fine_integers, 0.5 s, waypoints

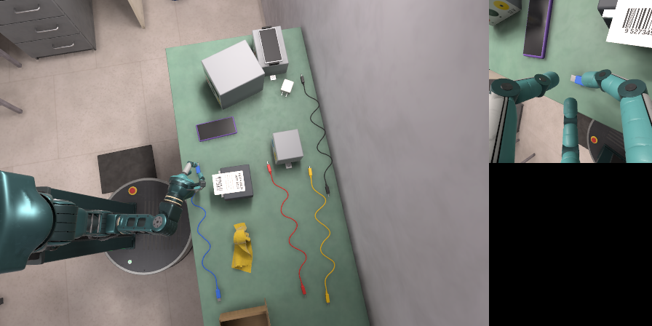R 366 183 82, 28 61 -74, -15 -73 -67, 33, tips 0 -25 152, 21 12 152, -22 12 153. Base. Camera 549 -23 1253, 0 19 -98, 100 -3 0
36591,18321,8167,-23991,3103,-2824,3256,0,-2457,15227,2098,1211,15232,-2159,1247,15261,0,0,0

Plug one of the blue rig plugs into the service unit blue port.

35195,16475,5178,-23584,-134,100,3294,0,-2474,15232,2135,1213,15243,-2188,1217,15288,-2,0,-4
